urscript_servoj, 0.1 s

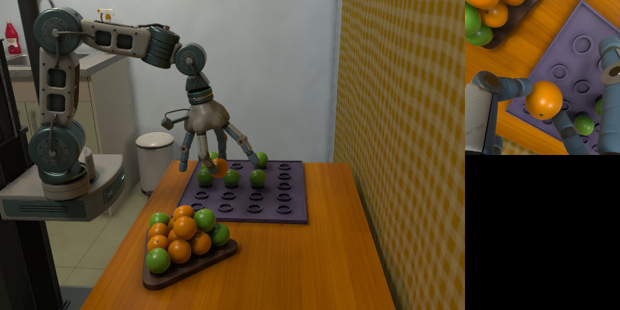R joints 66 -80 3 109 9 57 -71, 500 -95 153, 20 -4 -98, 22 98 0, 42, tips 0 -30 157, 98 0 156, 0 31 157, -97 0 156. Torso joints 464. Base. Camera 650 -1096 580, -10 92 -37, 99 10 -3
servoj([1.1583, -1.4026, 0.0571, 1.9060, 0.1603, 0.9899, -1.2450])
rq_move(188)
set_thumb([0.000, -0.030, 0.157])
set_index([0.098, 0.000, 0.156])
set_middle([0.000, 0.031, 0.157])
set_ring([-0.097, 0.000, 0.156])
set_torso([0.464])
set_base([0.000, 0.000, 0.0000])

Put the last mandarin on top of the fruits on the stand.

servoj([1.2708, -1.3826, -0.0359, 1.9817, 0.1097, 0.9701, -1.3949])
rq_move(212)
set_thumb([0.000, -0.025, 0.156])
set_index([0.097, 0.000, 0.156])
set_middle([0.000, 0.022, 0.153])
set_base([0.000, 0.000, -0.0003])
